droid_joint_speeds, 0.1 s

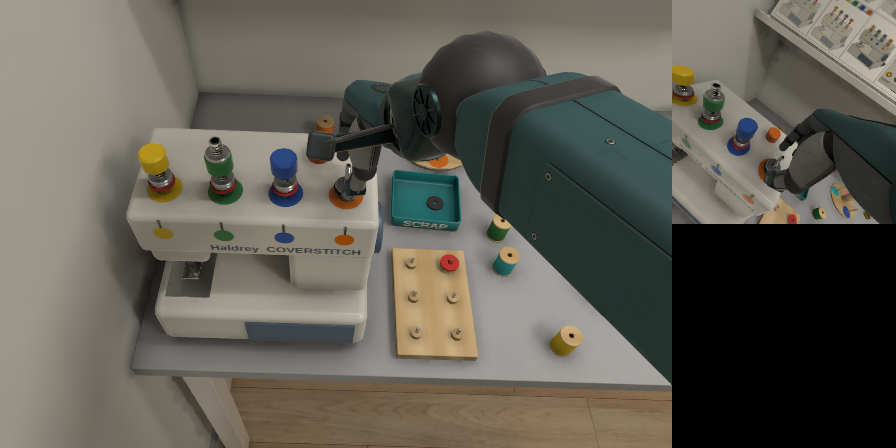R joints 25 2 105 34 18, 550 -199 279, 15 14 -98, 77 -63 2, 22, tips 15 21 124, 15 73 126, 6 43 74. Torso joints 470. Base. Camera 317 71 687, 38 -43 -82, -71 -71 4

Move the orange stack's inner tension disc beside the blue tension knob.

[0.00, 0.06, 0.07, -0.13, 0.00, 0.77, 0.000, 0.000, 0.000, 0.000, 0.000, 0.000, 0.000, 0.000, 0.000, 0.000, 0.000, 0.000, 0.00]
